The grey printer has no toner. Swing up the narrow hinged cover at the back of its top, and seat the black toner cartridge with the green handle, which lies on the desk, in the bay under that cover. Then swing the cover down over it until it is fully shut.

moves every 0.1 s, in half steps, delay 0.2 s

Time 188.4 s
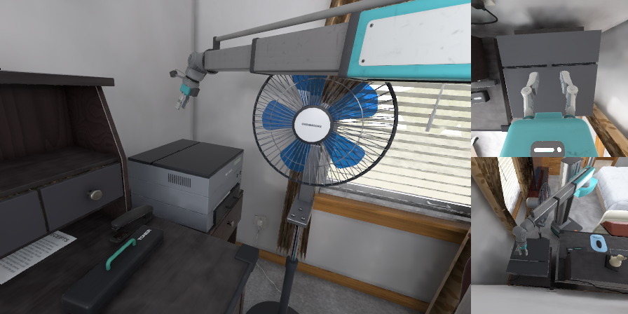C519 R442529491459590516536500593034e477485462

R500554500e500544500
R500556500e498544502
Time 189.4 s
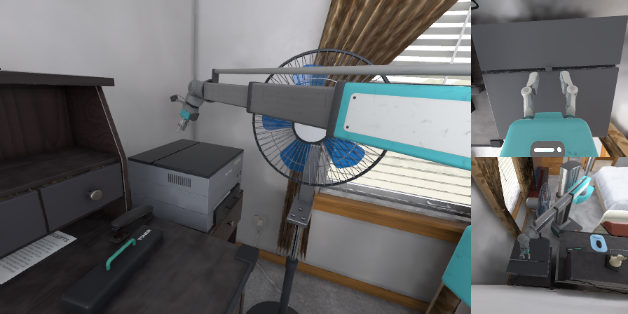C519 R442552491459590516536500593034e477507462

R500532500e504534500
R500518500e500518500
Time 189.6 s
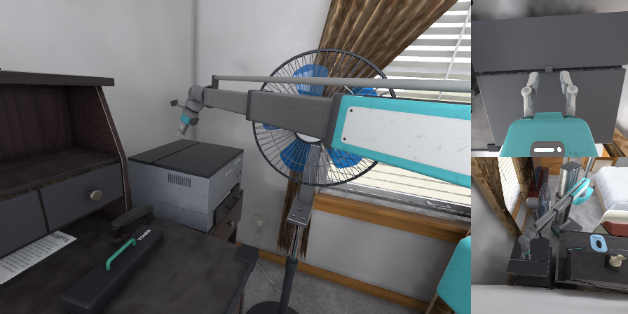C519 R442557491458589517536500593034e477512462

R500506500
hold
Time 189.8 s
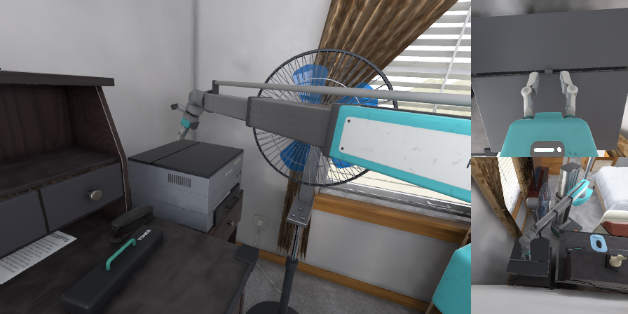C519 R442560491457589517536500593034e478517462

hold
hold
R496502498
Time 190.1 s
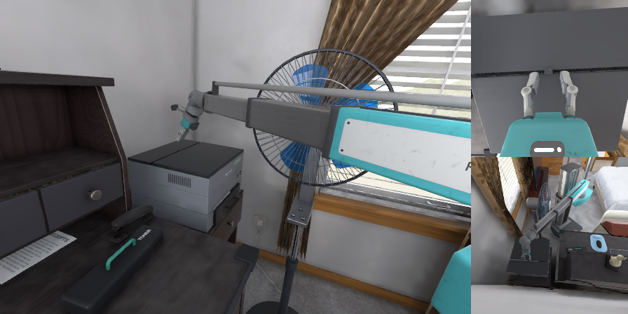C519 R442560491457589517536500593034e478517462

R492502498
R494500498
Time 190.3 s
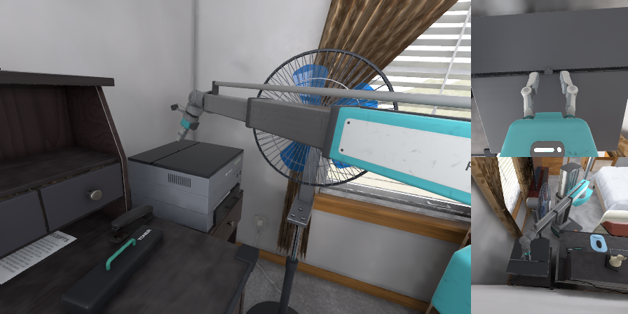C519 R442560491457589517536500593034e478517462

hold
hold
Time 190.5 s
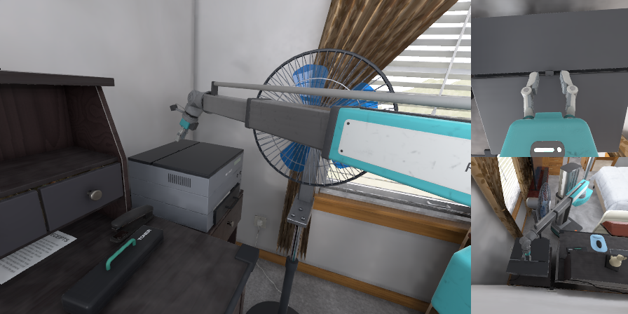C519 R441561491457589517536500593034e477517462

R500504500
R500518500e500516502
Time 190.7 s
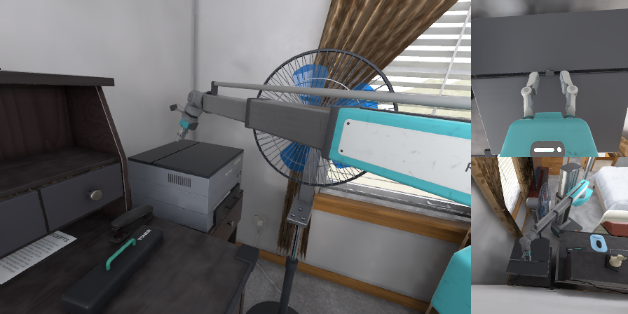C519 R441561491457589517536500593034e477517462

R500534500e500534502
R500546500e498542502
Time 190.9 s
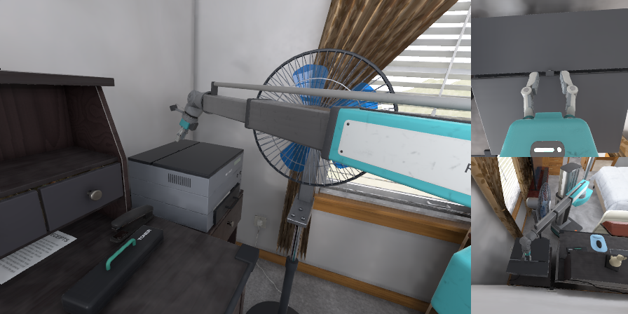C519 R441561491457589517536500593034e477518462

R500550500e498546502
R500544500e500544502
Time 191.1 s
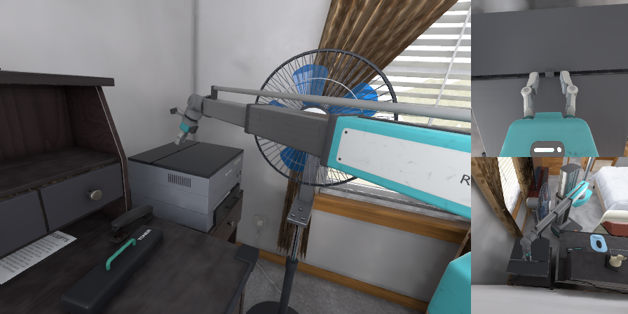C519 R441566491457589517536500593034e477521462

R500530500e500530502
hold
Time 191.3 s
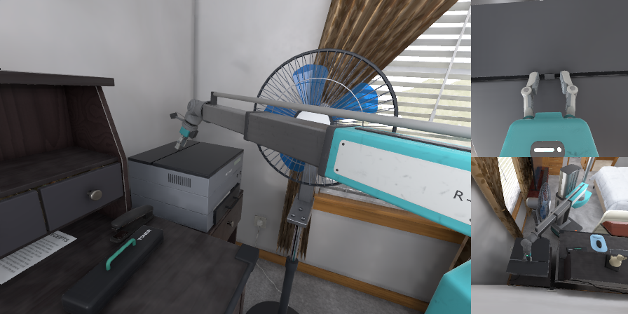C519 R441571491458589517536500593034e477526462

hold
hold
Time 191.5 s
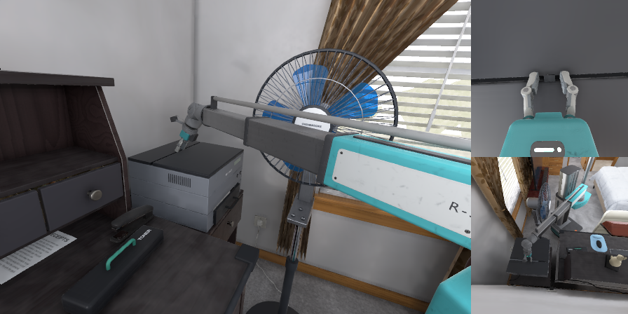C519 R441573491457589517536500593034e477530462

hold
R500500500500498498490
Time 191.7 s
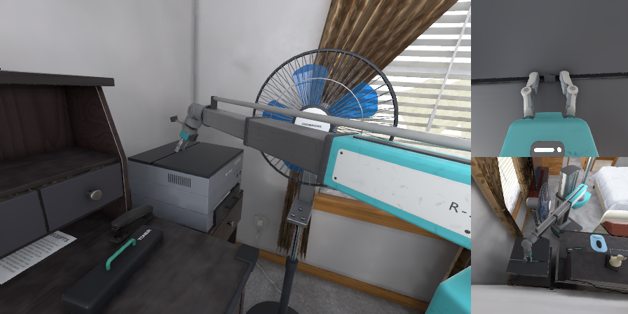C519 R441573491457589517536500593034e477530462

R500500500500498500490
R500502500500500500490
R500502502500500498470
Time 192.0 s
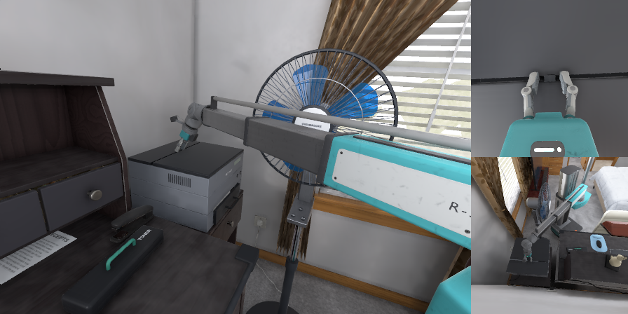C519 R441573491457589517536500593034e477530462

hold
hold
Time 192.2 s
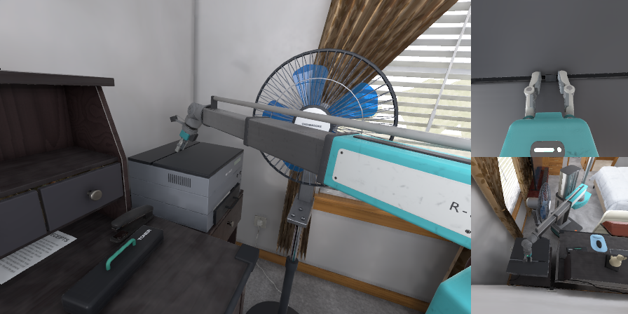C519 R441573490457589516536500593025e477530462

hold
hold
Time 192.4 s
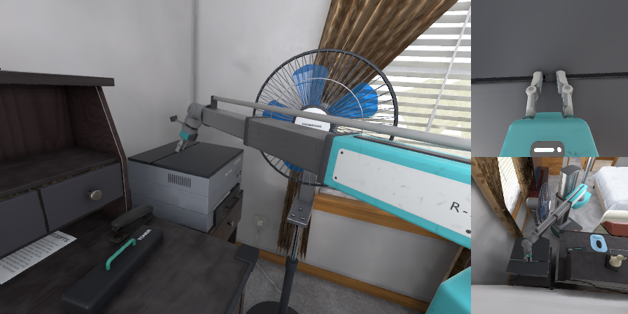C519 R441573490457589516536500593021e477530462

R498500500502498502500
R500494500506498508500
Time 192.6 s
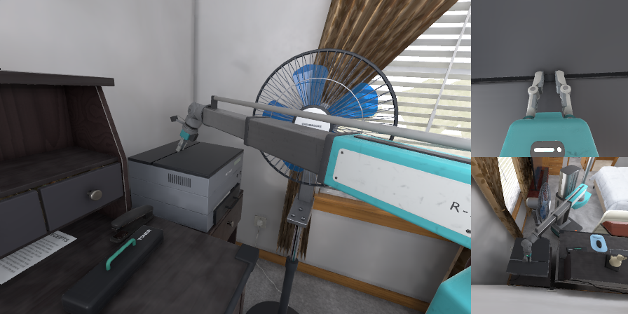C519 R441573491457589517536500593018e477530462

R500486500509500517500
R498474500515502523500
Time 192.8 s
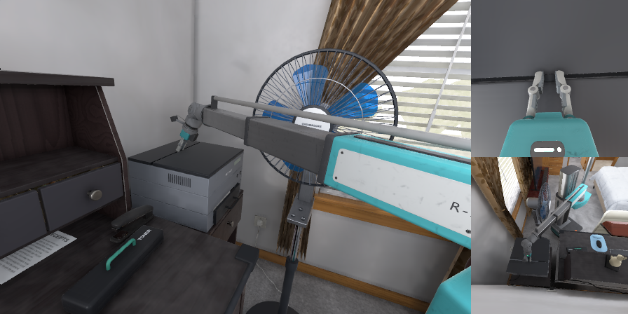C519 R441573491456588517536500593018e478530461

R498464500519506527500
R496466500521506525500
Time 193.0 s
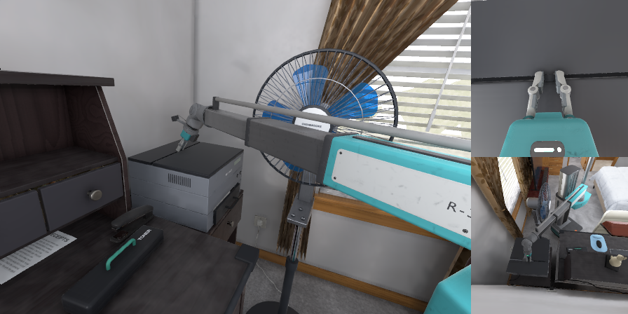C519 R441572491452586519536500593018e480530460

R492462502521508527500
R488458503520510529500
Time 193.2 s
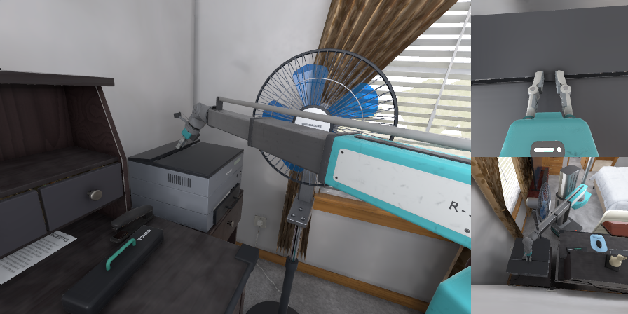C519 R441569491445579525538498592018e483530458

R482456505518508529500
R476454507514504531500
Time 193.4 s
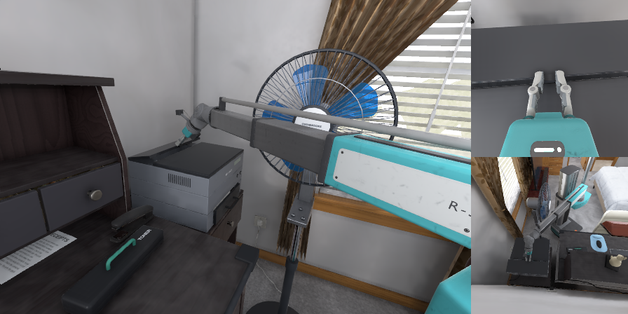C519 R440564491436569534541494591018e487530453

R469452510512502533500
R459450514510498533500
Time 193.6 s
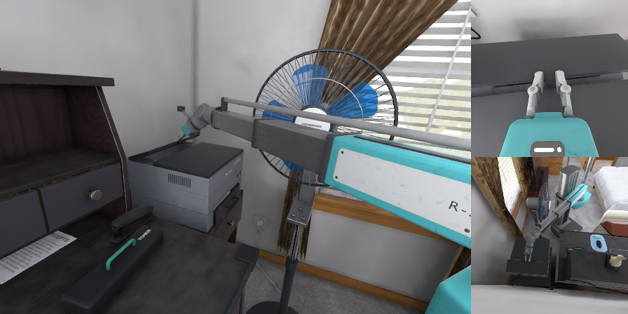C519 R439560491432562538544493590018e487530452

R451454517508496530500
R447460521507494526500
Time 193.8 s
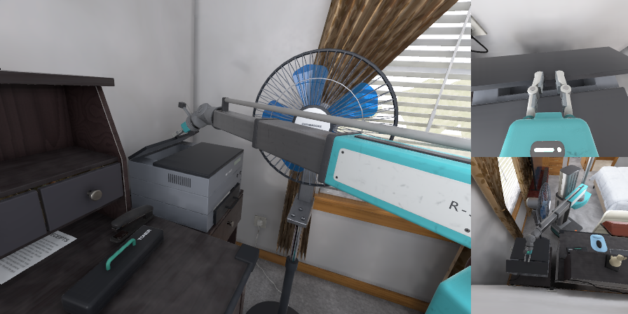C519 R437555492425552541545494589018e488530451

R441468523505492522500
R439476523501490516500
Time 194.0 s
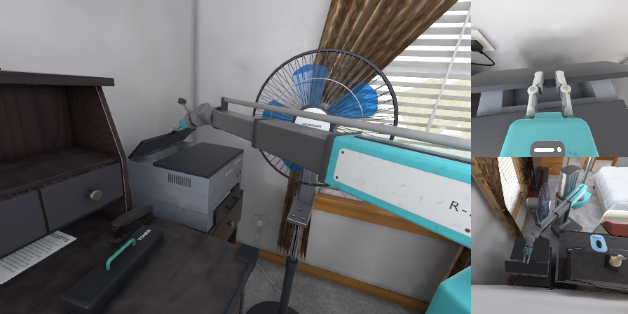C519 R432550494419542541544496590018e486530453

R437484525499492512500
R435492525500494508500
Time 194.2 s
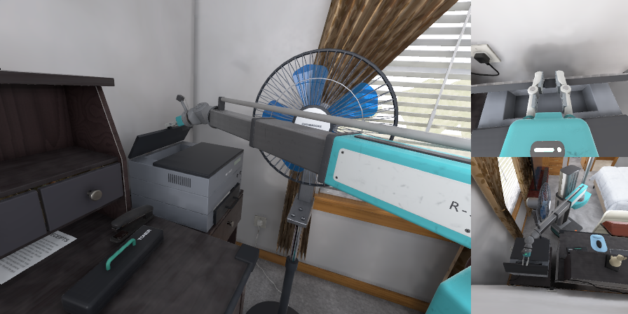C519 R427547496415535539541497591018e483530456

R439498523500494502500
R453502518
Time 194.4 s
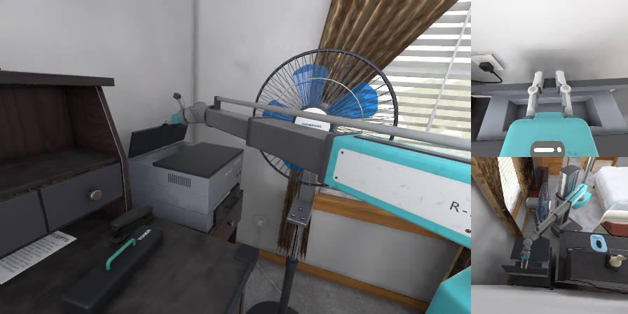C519 R421545498412531536538499593018e479530460

R467504512
hold
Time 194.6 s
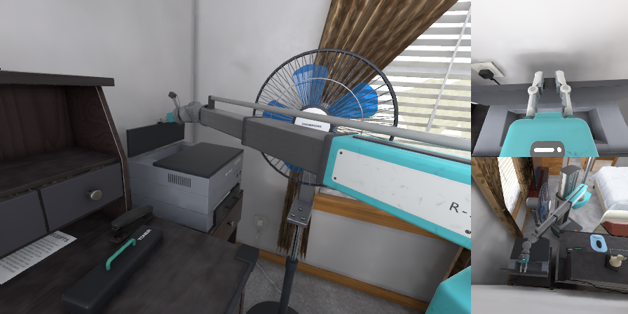C519 R413544501411530534536500593018e471530465

hold
hold
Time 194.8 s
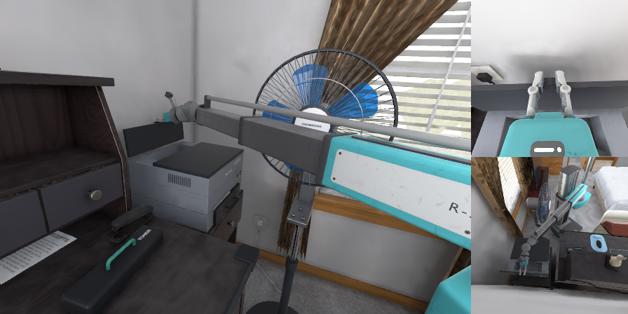C519 R411545502411530534536500593018e470530466

R500500500500500500516
hold
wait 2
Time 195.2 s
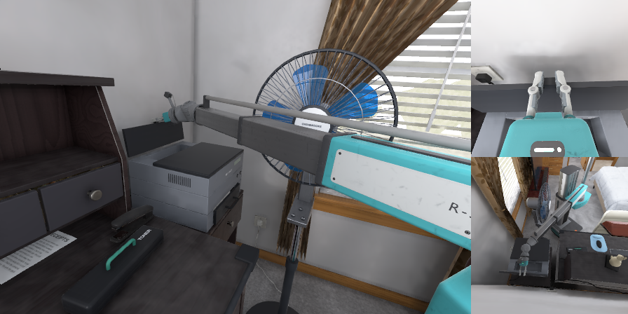C519 R411545502411530534535500593018e470530466

hold
hold
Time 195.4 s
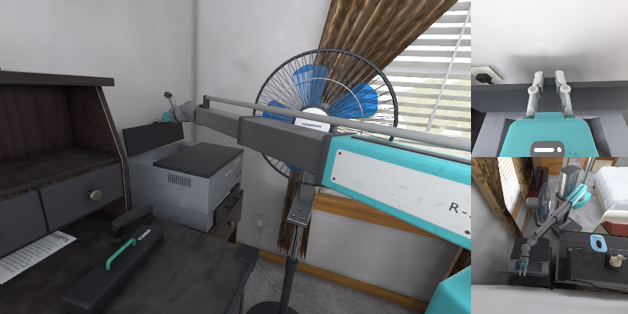C519 R411545502411530534535500593018e470530466

hold
hold
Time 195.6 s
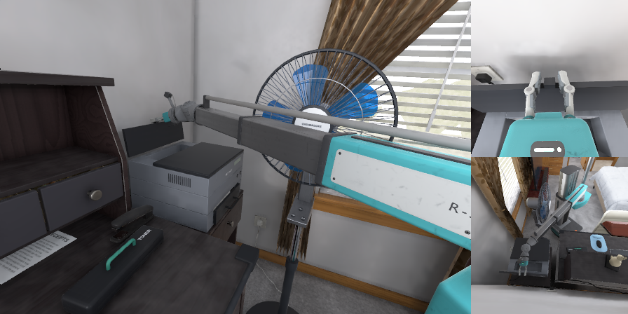C519 R411545502411530534535500593031e470530466

R500498498
R504492498502500504500
R510488497502500506500
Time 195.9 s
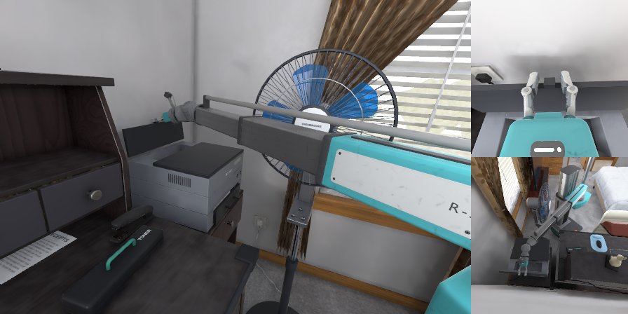C519 R411545502411530534535500593034e470530466

R524490491502500504500
R539496482
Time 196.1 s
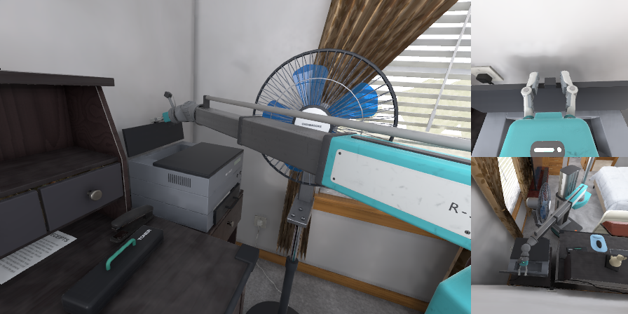C519 R411544502411529534535500593034e470530465

R554502467
R563508451498502496500
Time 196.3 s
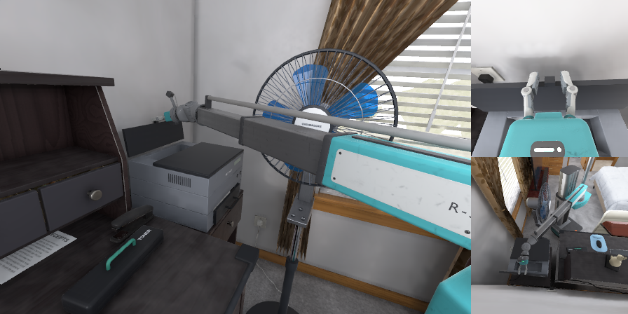C519 R414543501410527534536500593034e475530463

R567514437496506492500
R566520427495512488500
